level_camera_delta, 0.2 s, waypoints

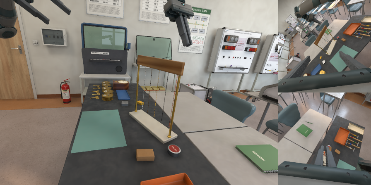R 195 -26 580, 27 87 -42, -83 -1 -56, 9. L -373 -105 679, 81 59 5, -26 44 -86, 128. Camera 424, 2 33 94, 100 -7 0

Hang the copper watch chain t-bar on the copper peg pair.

R506470505500500499540 L500500500500500500500
